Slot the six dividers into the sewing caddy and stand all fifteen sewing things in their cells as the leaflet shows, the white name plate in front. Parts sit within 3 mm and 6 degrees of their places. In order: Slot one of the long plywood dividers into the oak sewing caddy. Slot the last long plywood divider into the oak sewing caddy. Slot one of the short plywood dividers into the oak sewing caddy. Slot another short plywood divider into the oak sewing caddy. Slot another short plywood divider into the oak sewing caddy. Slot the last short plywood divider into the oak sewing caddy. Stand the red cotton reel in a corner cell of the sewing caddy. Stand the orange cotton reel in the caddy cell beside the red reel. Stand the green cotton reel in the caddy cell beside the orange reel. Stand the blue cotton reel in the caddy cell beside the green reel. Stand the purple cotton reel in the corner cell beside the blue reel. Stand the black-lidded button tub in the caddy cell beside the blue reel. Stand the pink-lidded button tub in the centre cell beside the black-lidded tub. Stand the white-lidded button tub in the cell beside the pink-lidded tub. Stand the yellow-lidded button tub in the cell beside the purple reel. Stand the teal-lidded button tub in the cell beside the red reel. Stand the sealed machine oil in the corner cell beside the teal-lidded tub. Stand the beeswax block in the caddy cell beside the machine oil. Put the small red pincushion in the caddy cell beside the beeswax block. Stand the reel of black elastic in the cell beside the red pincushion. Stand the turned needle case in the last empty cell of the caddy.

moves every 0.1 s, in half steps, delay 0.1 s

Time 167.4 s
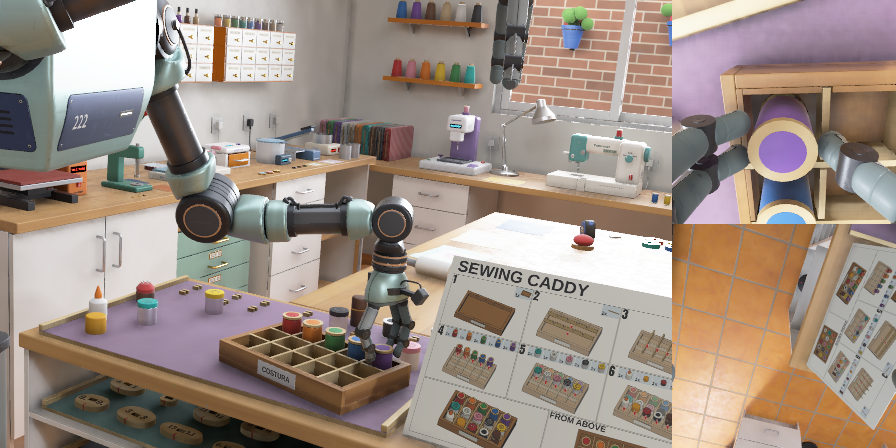C512 R553505500500600500515500599126t500425646i512574647m488574647e480471480 L531629596501600501429501430039t500528645i512472646m488472647e451573603

L496462501t500508500i500492500m500492500
L495450511m500493500
L491452527500502500500
L484466552500508500500
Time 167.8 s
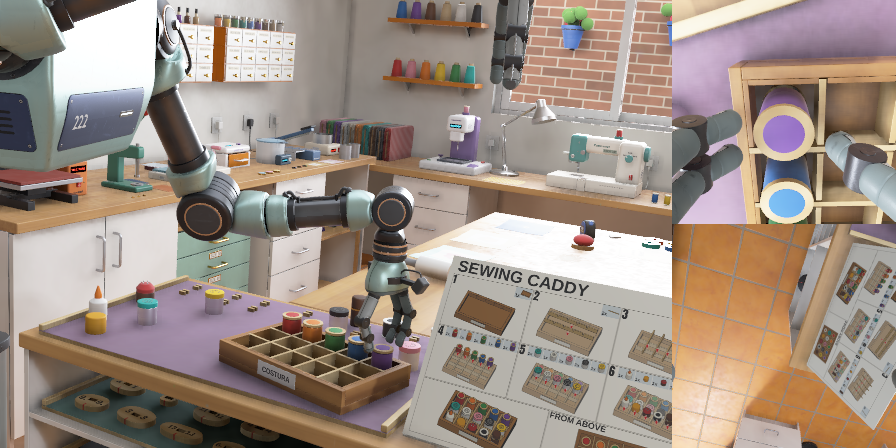C512 R553505499500600500515500599126t500425646i512574647m488574647e480471480 L531623597501600501429501430051t500535645i512466646m488466647e451572605

L477482572500514500500
L473496588500524500500
L472506590500534500500
L472510592500540500500
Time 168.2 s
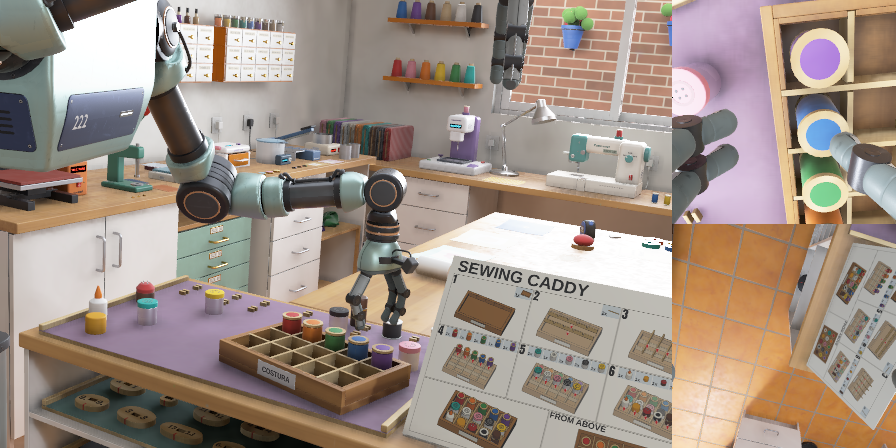C512 R553505500500600500515500599126t500425646i512574647m488574647e480471480 L527619613501600501420501440054t500536645i512465646m488465647e446564623

L472512592500540500500
L474512590500540500500
L475512588500540500500
L472512590500540500500
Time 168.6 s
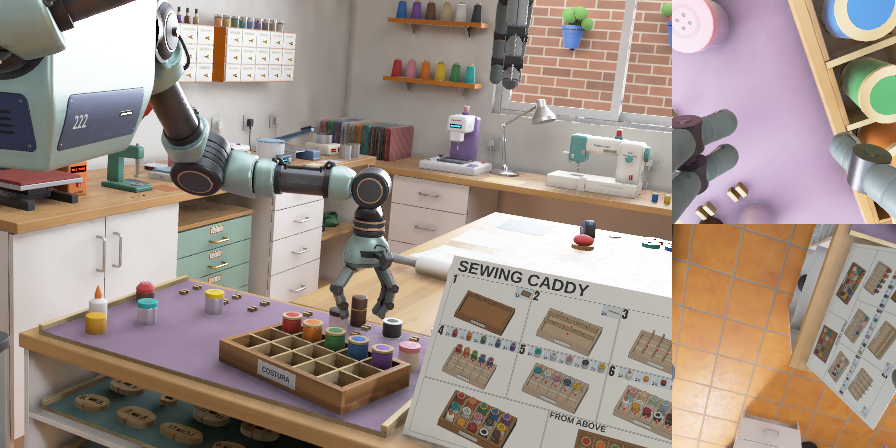C512 R553505500500600500515500599126t500425646i512574647m488574647e480471480 L522622629501600500408501461054t500536645i512465646m488465647e442557633

L472514592500540500500
L472514592500540500500
L472512590500538500500
L474510582500530500500
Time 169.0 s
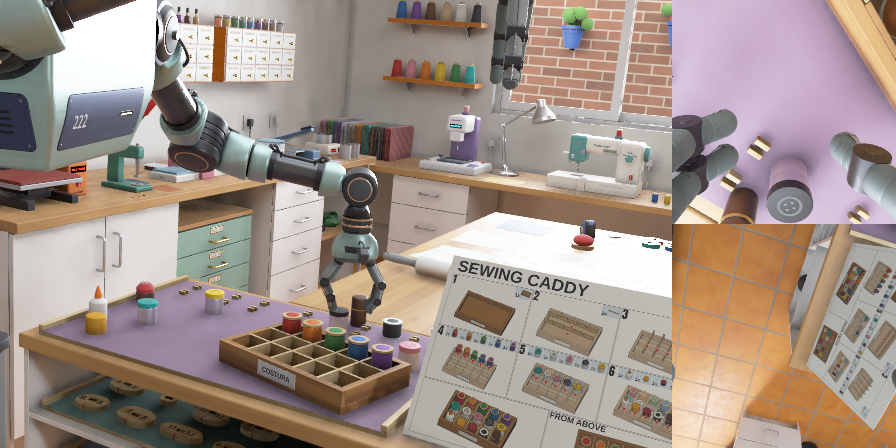C512 R553505500500600500515500599126t500425646i512574647m488574647e480471480 L517625648501600500401501489054t500536645i512465646m488465647e439548641

L477508571502520501500
L483506549502510501500
L487502532
L494498515
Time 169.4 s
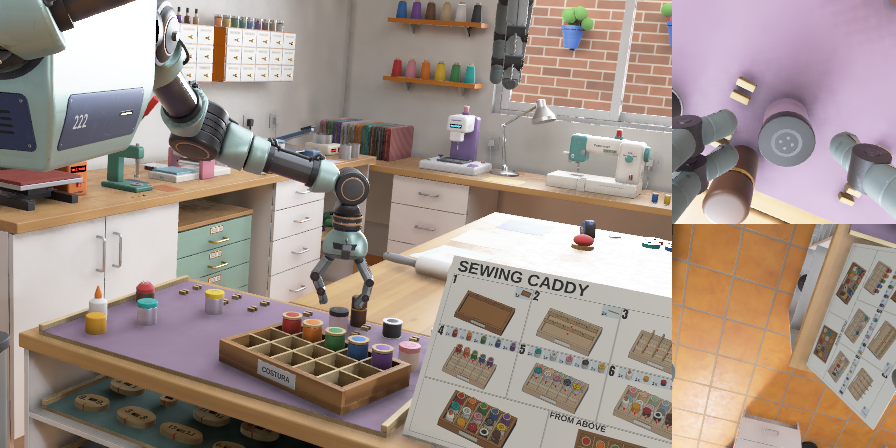C512 R553505500500600500515500599126t500425646i512574647m488574647e480471480 L513628663500600500400500505054t500536645i512465646m488465647e439544644

hold
hold
L497498497
hold
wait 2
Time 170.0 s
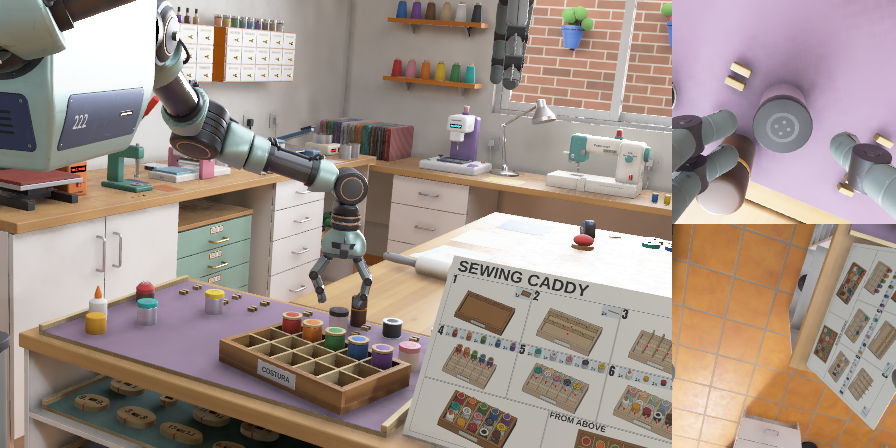C512 R553505500500600500515500599126t500425646i512574647m488574647e480471480 L512628665500600500400500505054t500536645i512465646m488465647e439544644

L495498497
hold
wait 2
L497506497
L497516497t500497501i500504501m500504500
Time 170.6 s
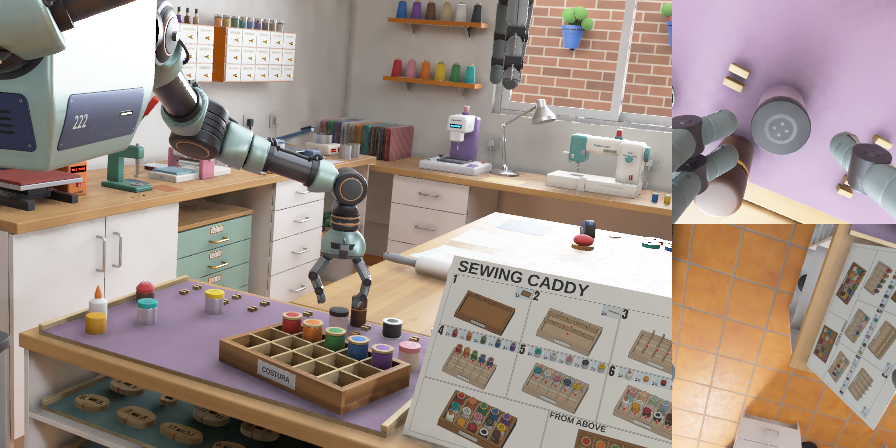C512 R553505500500600500515500599126t500425646i512574647m488574647e480471480 L512629665500600500400500505054t500536645i512465646m488465647e439544644

L497520495t500497500i500502500m500503500
L499516498i500503500m500503500
L497512497t500495500i500505500m500505500
L496508499t500495500m500505500
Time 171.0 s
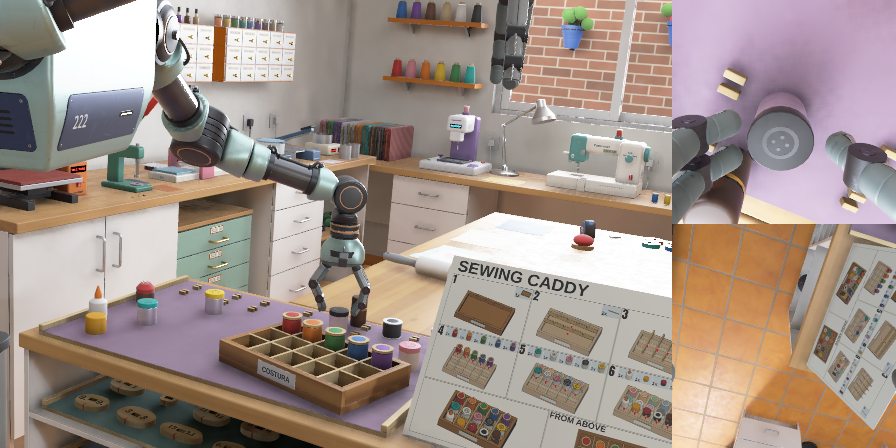C512 R553505500500600500515500599126t500425646i512574647m488574647e480471480 L512633665500600500400500505048t500533645i512468646m488468647e440548642

Li500505500m500505500
Lt500495500i500505500m500505500
Lt500495500i500505500m500506500
Lt500495500i500505500
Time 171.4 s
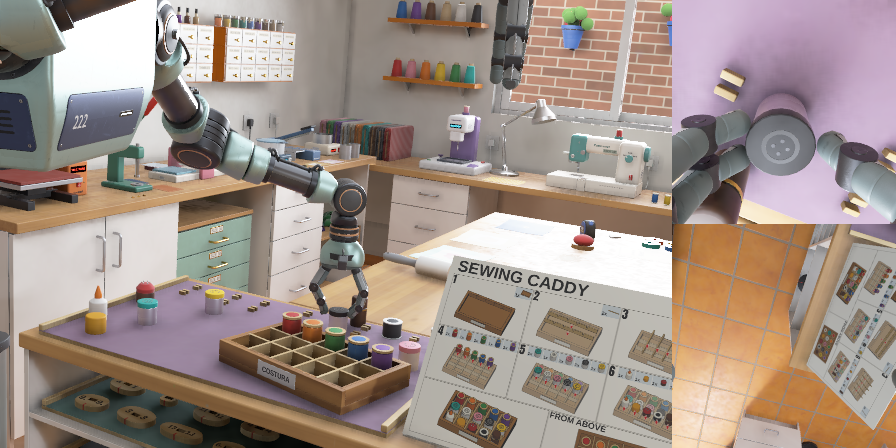C512 R553505500500600500515500599126t500425646i512574647m488574647e480471480 L512634665500600500400500505036t500527645i512474647m488474647e440548641

Lt500501500i500501500m500501500
Lt500495499i500503499m500504499
Lt500490497i500507498m500508498
L498484499t500485495i500510497m500510496
L499470498m500510497
L500452492i500510497m500511497
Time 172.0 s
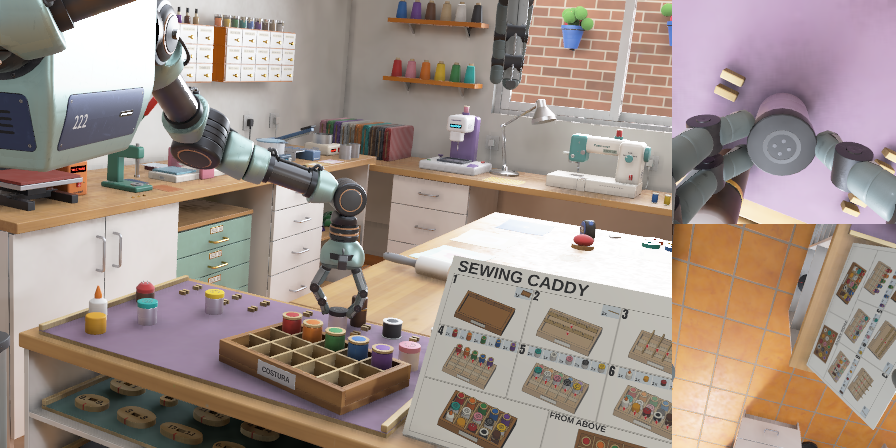C512 R553505500500600500515500599126t500425646i512574647m488574647e480471480 L512632665500600500400500505033t500525645i512475646m488475647e440546643

L501442482t500487496
L508438463500502500500
L515442442498506499500
L521452419498512499500
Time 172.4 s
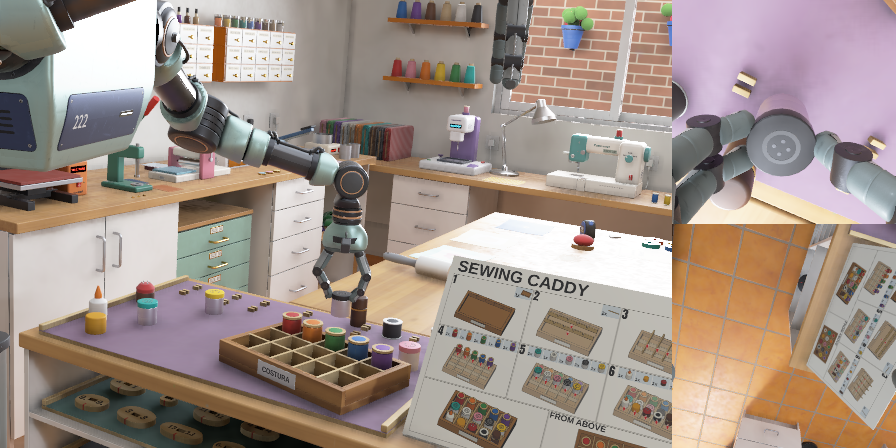C512 R553505500500600500515500599126t500425646i512574647m488574647e480471480 L513623661500600500400500505033t500525645i512475646m488475647e438541647

L526464401500516500500
L524474393500520500500
L521476390500522500500
L508478390500524500500
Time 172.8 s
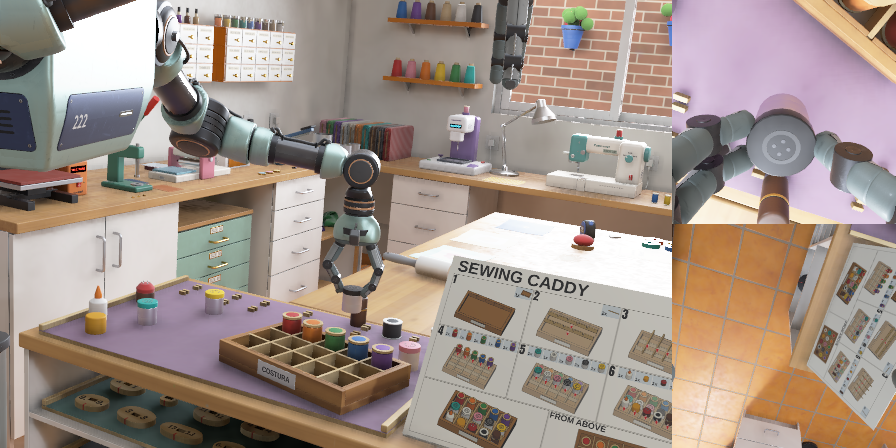C512 R553505499500600500515500599126t500425646i512574647m488574647e480471480 L519615640500600500402500518033t500525645i512475646m488475647e440547642

L499480388500524500500
L485480391500524500500
L477482392498522499500
L470486395498520499500
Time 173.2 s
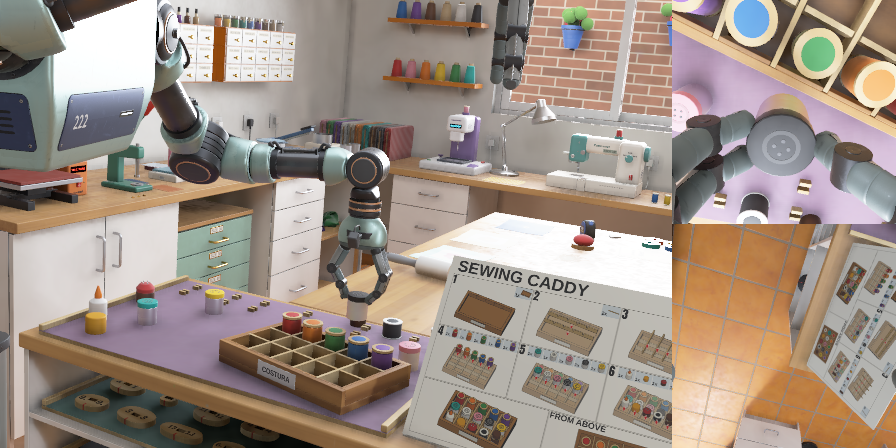C512 R553505500500600500515500599126t500425646i512574647m488574647e480471480 L519612621500600500405500532033t500525645i512475646m488475647e440555635

L467494404499516502500
L471506420499510502500
L478518436
L484534459500502500500
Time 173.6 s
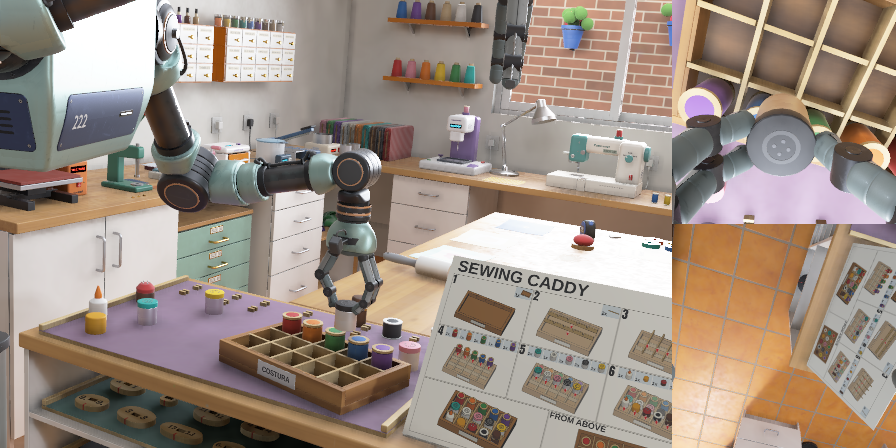C512 R553505499500600500515500599126t500425646i512574647m488574647e480471480 L513611600500600500410500543033t500525645i512475646m488475647e437568621

L487544472
L493540488
L497528495
L498514499
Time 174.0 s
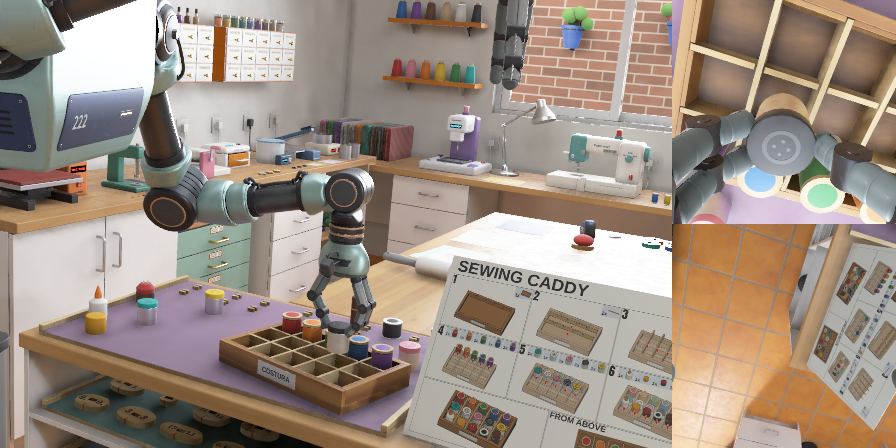C512 R553505499500600500515500599126t500425646i512574647m488574647e480471480 L512620595500600500410500544033t500525645i512475646m488475647e435572614

hold
hold
hold
L496510499
L496526499499500498500
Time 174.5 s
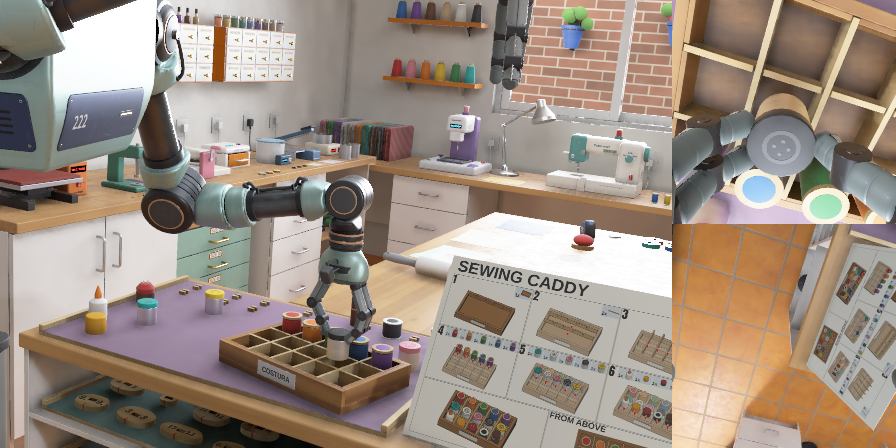C512 R553505500500600500515500599126t500425646i512574647m488574647e480471480 L512621595500600500410500544033t500525645i512475646m488475647e434572614

L496534499
L498532499
L499522498
L499516498t500490497i500508498m500508498
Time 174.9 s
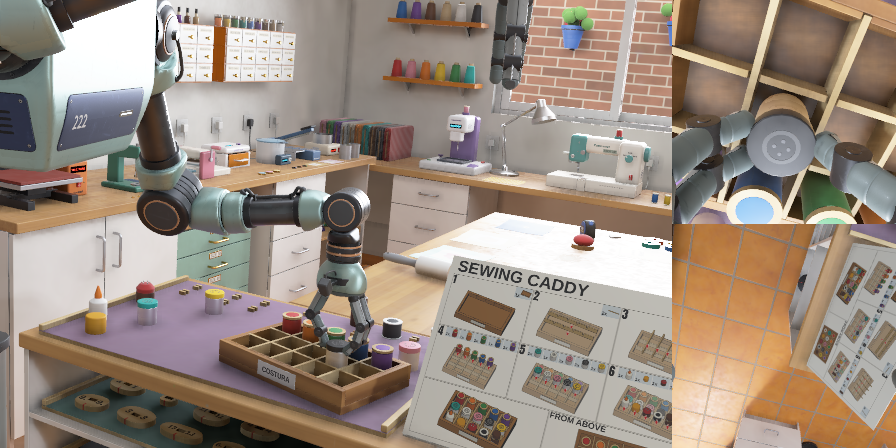C512 R553505500500600500515500599126t500425646i512574647m488574647e480471480 L512628595501600499410501544033t500525645i512475646m488475647e433574611

Lt500497499i500503499m500503499
Lt500501500i500499500m500499500
Lt500502500i500498500m500498500
Lt500503500i500497500m500497500
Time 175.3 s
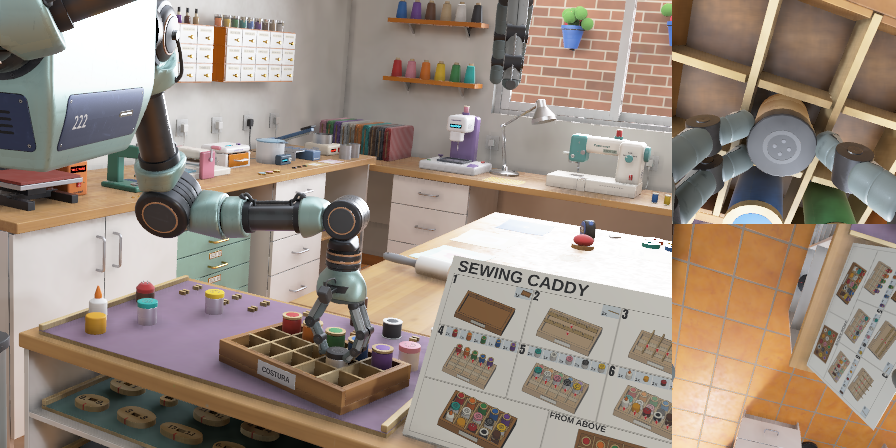C512 R553505499500600500515500599126t500425646i512574647m488574647e480471480 L512630595501600499410501544035t500527645i512474646m488474647e433574611

Lt500503500i500496500m500496500
Li500497500m500497500
Lt500502500
Lm500499500
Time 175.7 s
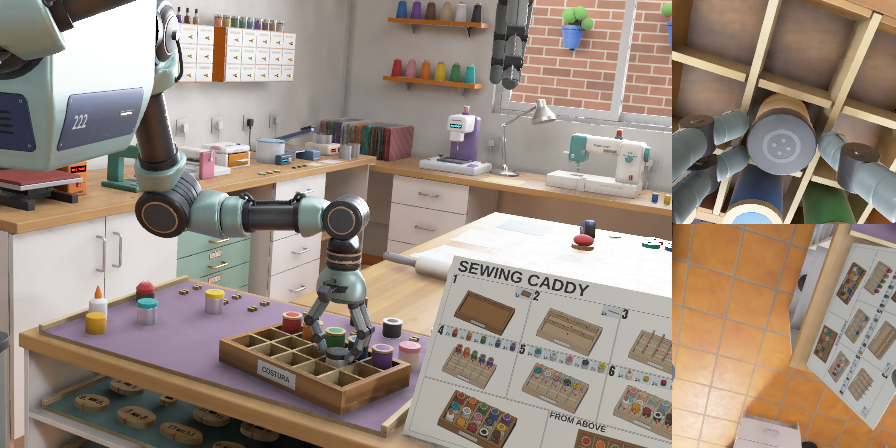C512 R553505499500600500515500599126t500425646i512574647m488574647e480471480 L512630595501600499410501544043t500530645i512470646m488470647e433574611

hold
Lt500501500
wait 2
L496480499
L500462500t500504500i500495500m500495500
L514448510t500506500i500494500m500494500
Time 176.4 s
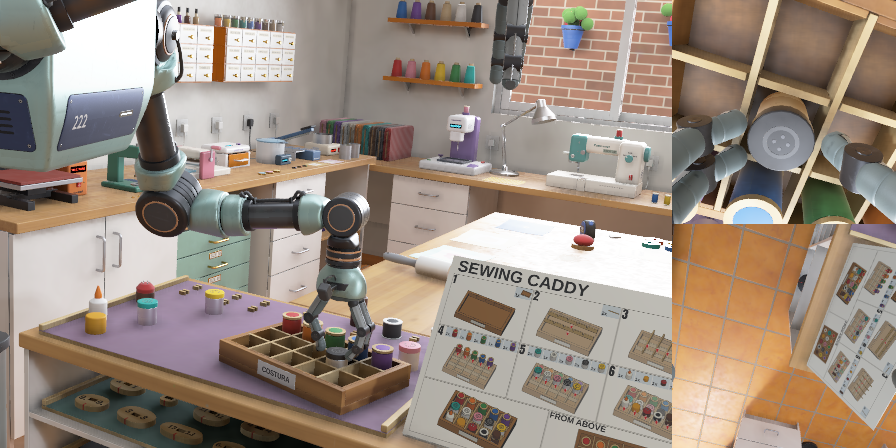C512 R553505499500600500515500599126t500425646i512574647m488574647e480471480 L512627595501600499410501544044t500531645i512470646m488470647e433574611

L529446522500502500500
L547458535500514500500
L555480541500528500500
L559496543500538500500
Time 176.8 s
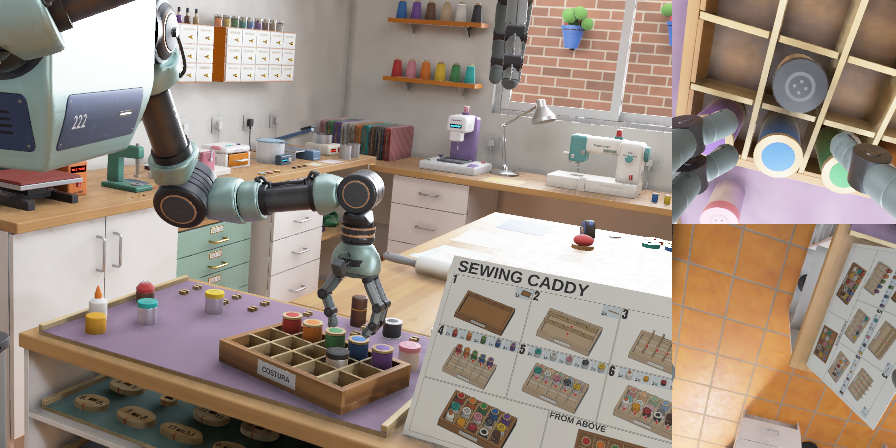C512 R553505500500600500515500599126t500425646i512574647m488574647e480471480 L519619600501600499413501549055t500537645i512465646m488465647e439570616

L553504541502540501500
L550508538502540501500
L550512538502540499500
L550514536501540498500
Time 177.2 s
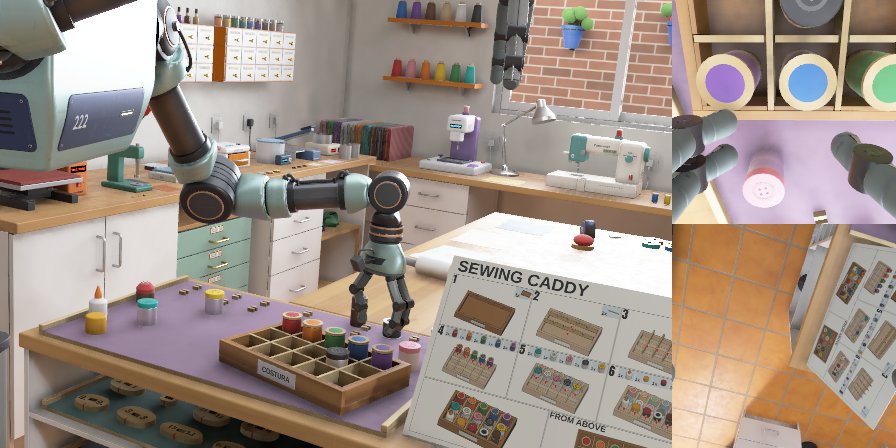C512 R553505500500600500515500599126t500425646i512574647m488574647e480471480 L532621610500600499433500574055t500537645i512465646m488465647e452567616

L549514536501538498500
L545514533502532499500
L539516531502524499500
L531516525500516500500
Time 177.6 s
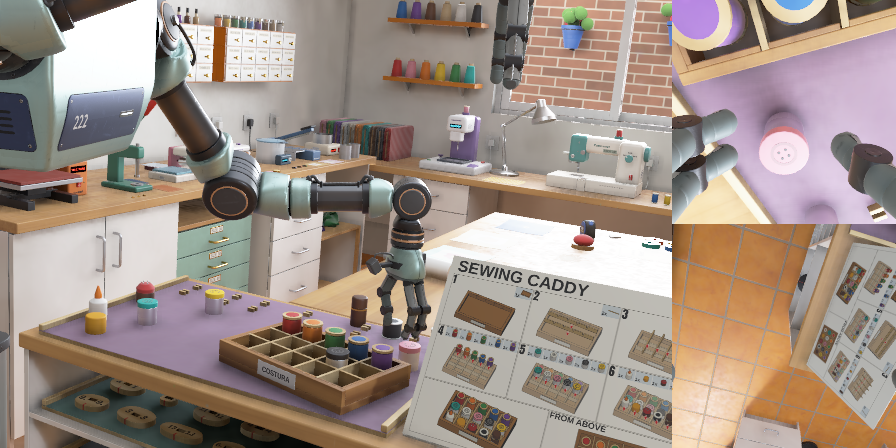C512 R554505500500600500515500599126t500425646i512574647m488574647e480471480 L541624617500600500450500587055t500537645i512465646m488465647e459564614

L522514518
L514512510
L505510503502500499500
L500506500
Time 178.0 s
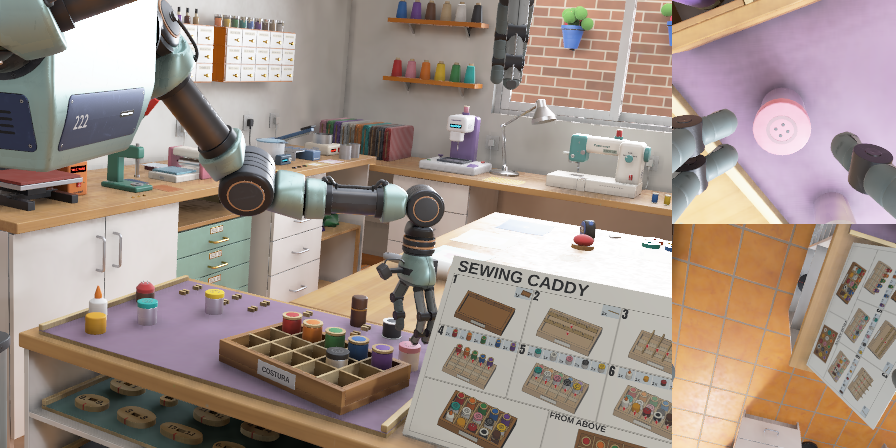C512 R554505500500600500515500599126t500425646i512574647m488574647e480471480 L546628620500600499454500589055t500537645i512465646m488465647e466561611

hold
hold
hold
L498506499
L498516499t500496500i500504500m500504500
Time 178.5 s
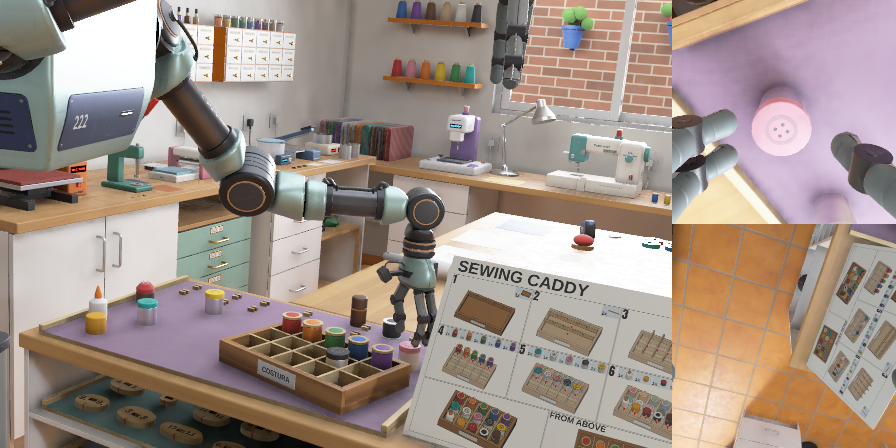C512 R553505500500600500515500599126t500425646i512574647m488574647e480471480 L546628621500600500454500589055t500537645i512465646m488465647e466562611

L497520497t500497500i500502500m500503500
L497518497i500503500m500503500
L498512499t500496500i500505500m500505500
L498508499t500496500m500505500
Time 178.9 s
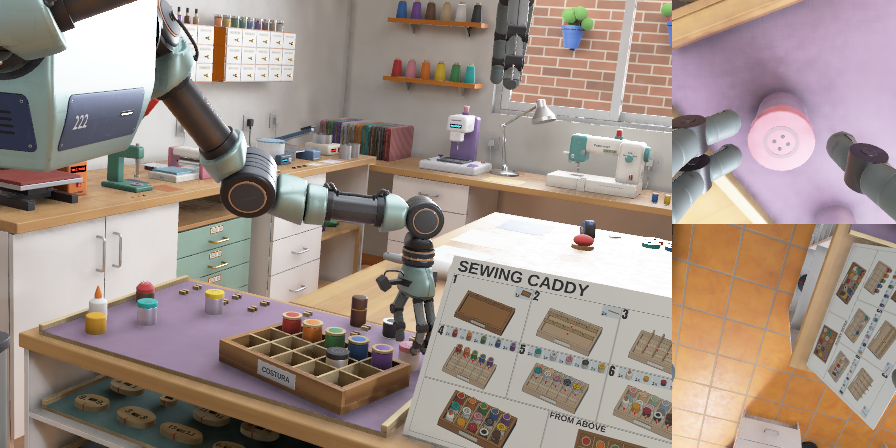C512 R554505500500600500515500599126t500425646i512574647m488574647e480471480 L546633620500600500454500589050t500534645i512467646m488467647e467562610

Lt500495500i500505500m500505500
Lt500496500i500505500m500505500
Lt500495500i500505500m500505500
Lt500496500i500505500m500505500
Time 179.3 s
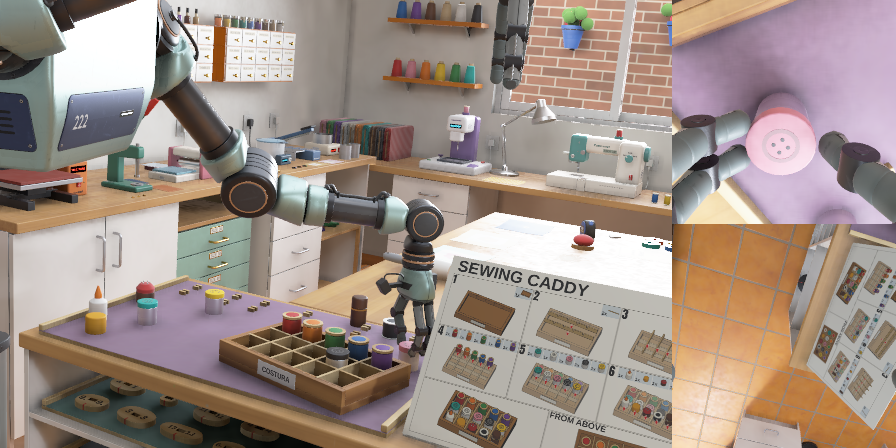C512 R554505500500600500515500599126t500425646i512574647m488574647e480471480 L546634621500600500454500589039t500529645i512473646m488473647e467562609

Lt500496500i500505500m500505500
Lt500498500i500502500m500502500
Lt500493498i500505498m500505498
Lt500488496i500508497m500509497
Lt500486496i500509497m500510497
Li500510498m500510497
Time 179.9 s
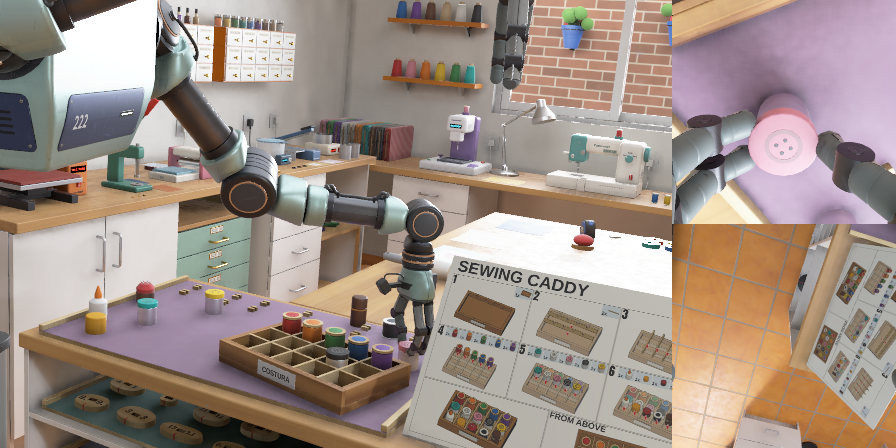C512 R554505500500600500515500599126t500425646i512574647m488574647e480471480 L546634621500600500454500589033t500526645i512476646m488476646e467562609

hold
hold
hold
L497486497
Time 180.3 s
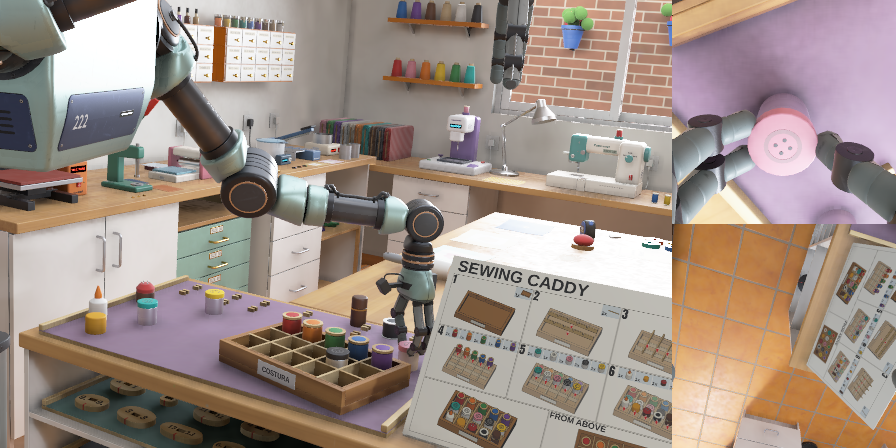C512 R553505500500600500515500599126t500425646i512574647m488574647e480471480 L546634621500600500454500589033t500526645i512476647m488476646e467562609

L497472497
L494456498
L490446497
L483444493
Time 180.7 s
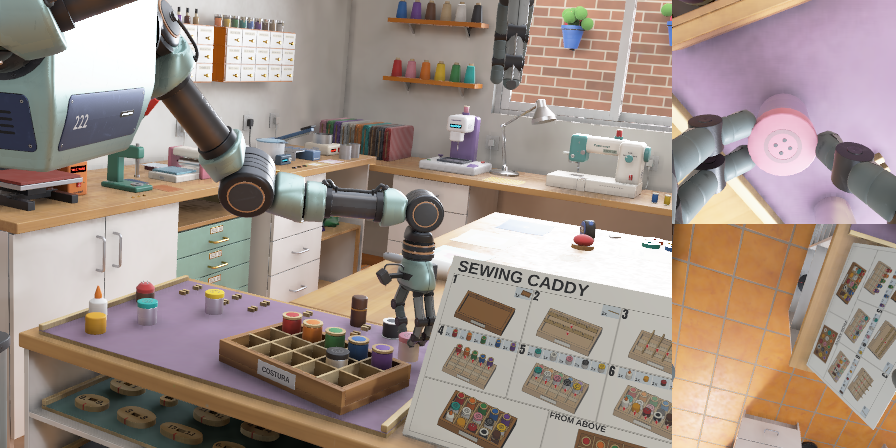C512 R554505500500600500515500599126t500425646i512574647m488574647e480471480 L545626620500600500454500589033t500526645i512476647m488476646e465562612

L476448489
L466452487500504500500
L458458485500510500500
L451464483500520500500
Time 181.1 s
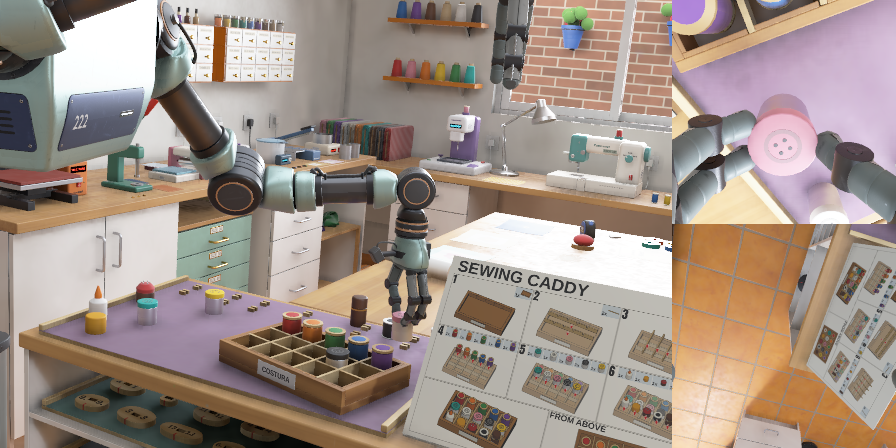C512 R554505500500600500515500599126t500425646i512574647m488574647e480471480 L540618618500600500456500590033t500526645i512476647m488476646e461562615

L445470479498526501500
L440476478498530501500
L438480475500532500500
L434484474500534500500
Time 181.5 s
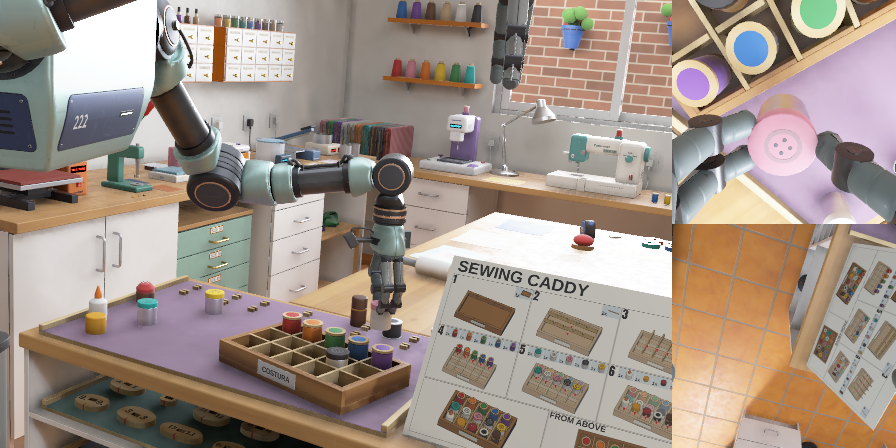C512 R553505500500600500515500599126t500425646i512574647m488574647e480471480 L529613614500600500474500596033t500526645i512476647m488476646e451563622

L430486473499534502500
L425490472499536502500
L425494472500536500500
L425504472498528499500
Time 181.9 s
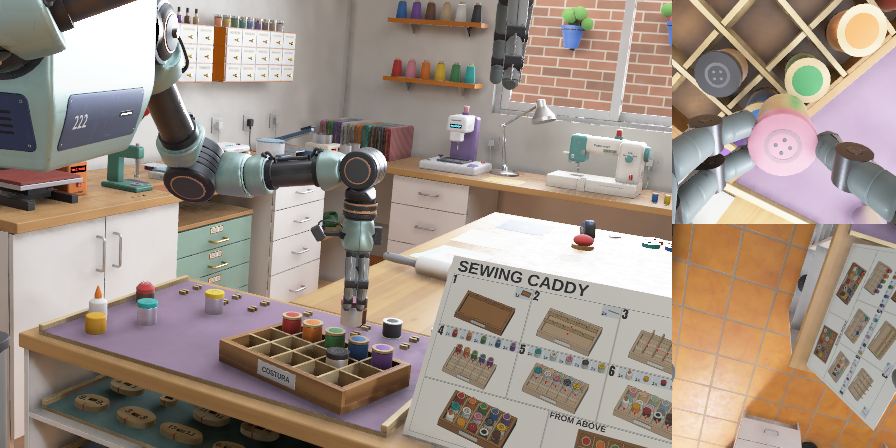C512 R553505500500600500515500599126t500425646i512574647m488574647e480471480 L513611608500600500502500600033t500526645i512476647m488476646e437560631

L430516475498518501500
L445534479499508502500
L464544486
L482540491
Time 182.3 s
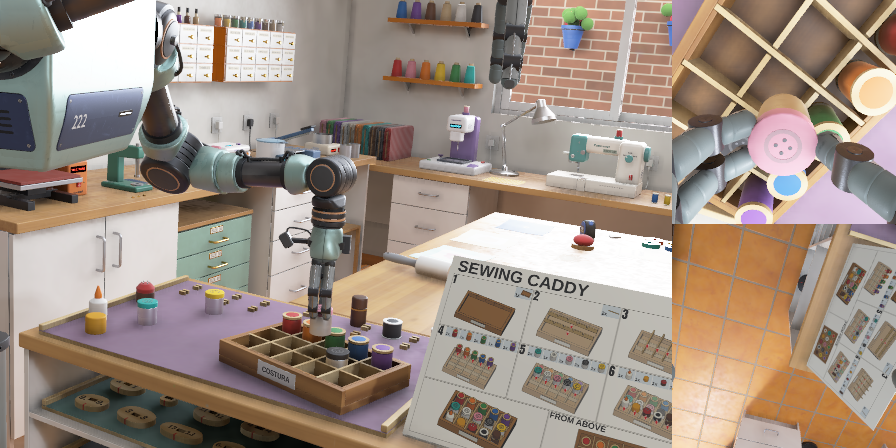C512 R553505500500600500515500599126t500425646i512574647m488574647e480471480 L502617604500600500510500599033t500526645i512476647m488476646e428560632

L493526496
L496514499
L498502499
hold
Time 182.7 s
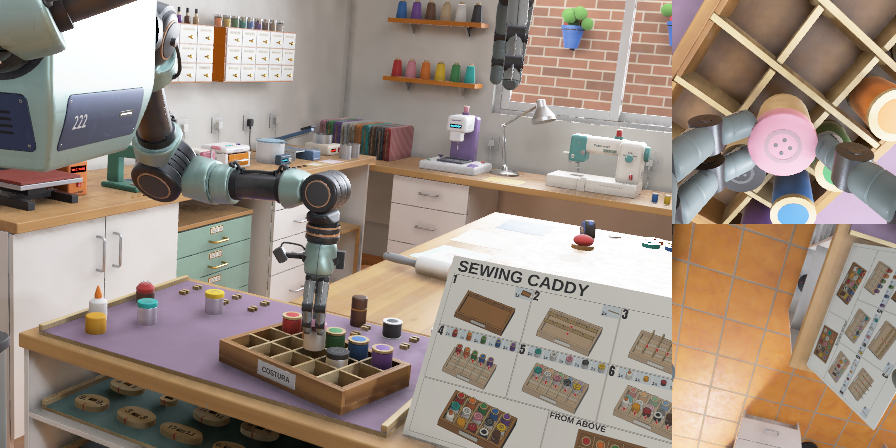C512 R553505499500600500515500599126t500425646i512574647m488574647e480471480 L502621604500600500510500600033t500526645i512476647m488476646e426562630

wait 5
L498496499
hold
hold
hold
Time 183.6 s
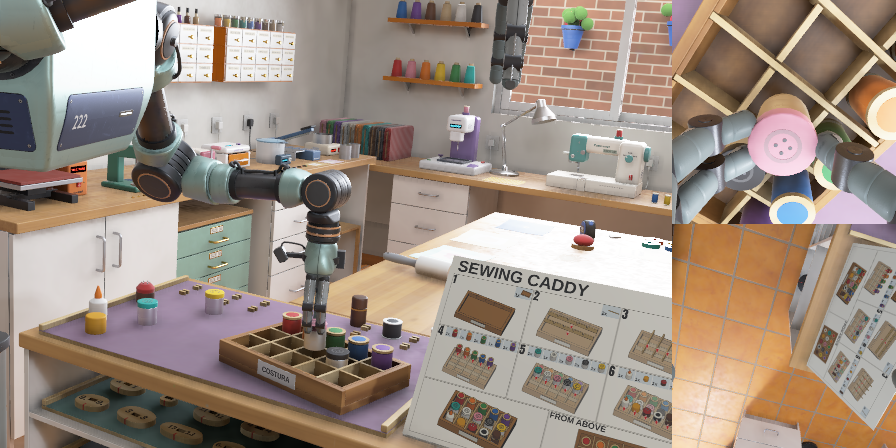C512 R553505500500600500515500599126t500425646i512574647m488574647e480471480 L502621604500600500510500600033t500526645i512476647m488476646e426562630

L499512498499502502500
L499528498499502504500
L499536496
L499532498
L498522499
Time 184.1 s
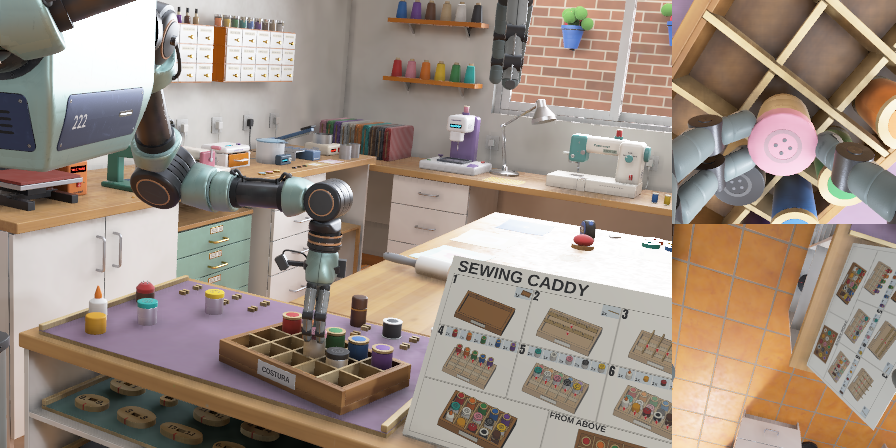C512 R553505500500600500515500599126t500425646i512574647m488574647e480471480 L502627604498600499511501599033t500526645i512476647m488476646e426566625

L496516499t500490497i500508497m500507498
Lt500497499i500503499m500502499
Lt500501500i500499500m500499500
Lt500502500i500498500m500498500
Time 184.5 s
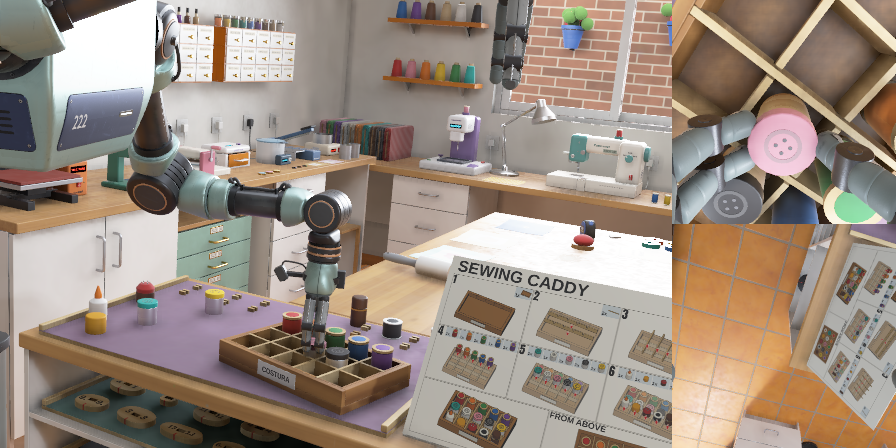C512 R553505500500600500515500599126t500425646i512574647m488574647e480471480 L502630604498600499511501599034t500527645i512475646m488476646e426567624

Lt500503500i500497500m500497500
Lt500503500i500496500m500496500
Lt500503500
Lt500501500i500497500m500497500
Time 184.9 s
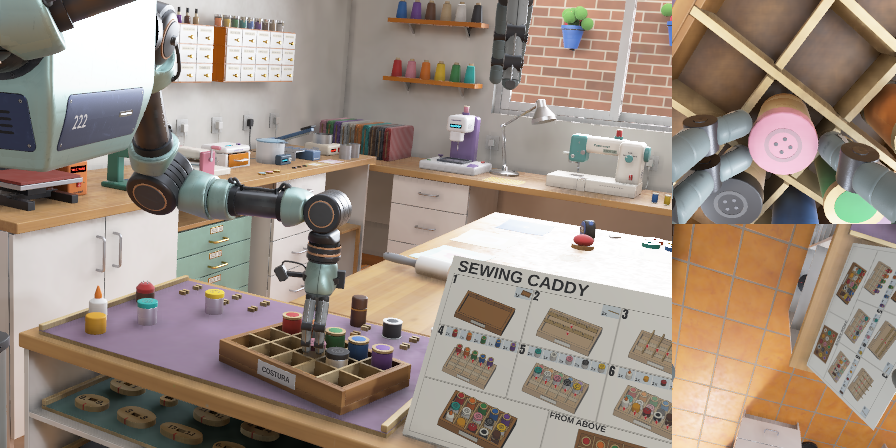C512 R553505499500600500515500599126t500425646i512574647m488574647e480471480 L502630604498600499511501599040t500529645i512473647m488473647e426567624

Lt500501500
hold
hold
L498482499
L498466499
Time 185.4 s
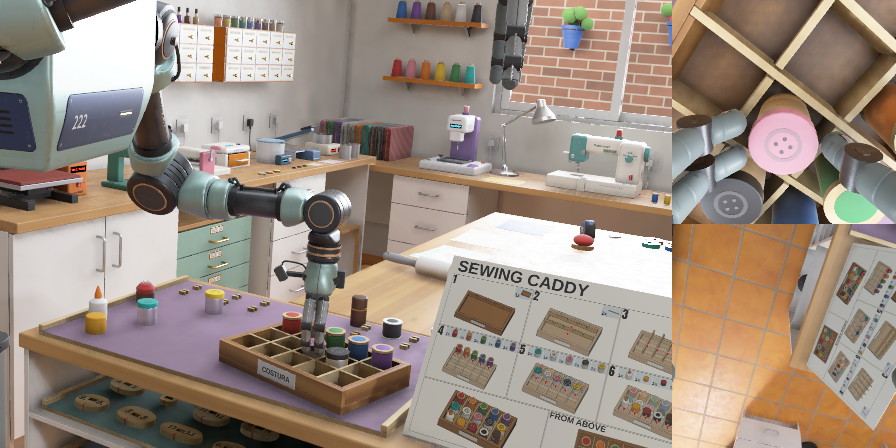C512 R553505499500600500515500599126t500425646i512574647m488574647e480471480 L502629604498600499511501599044t500531645i512470647m488470647e426566625

L500460508
L499462518
L501468533
L502474546
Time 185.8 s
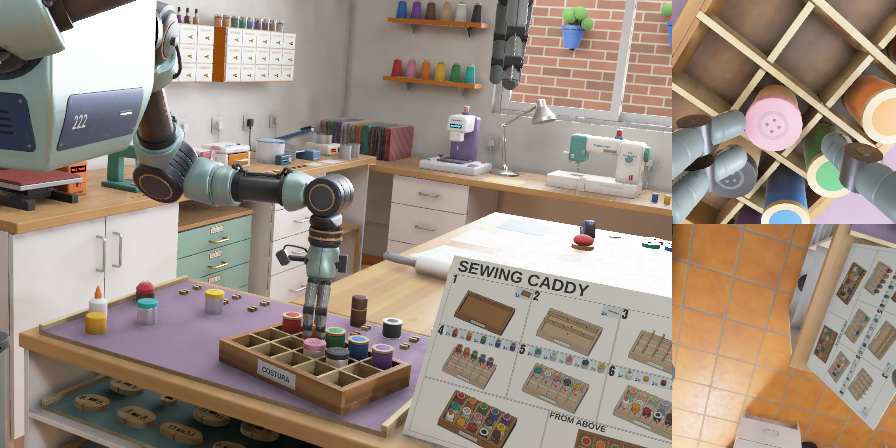C512 R553505499500600500515500599126t500425646i512574647m488574647e480471480 L502622607498600499511501599044t500531645i512470647m488470647e427562630

L504480555
L506484562501500498500
L507488568
L507490568501500496500
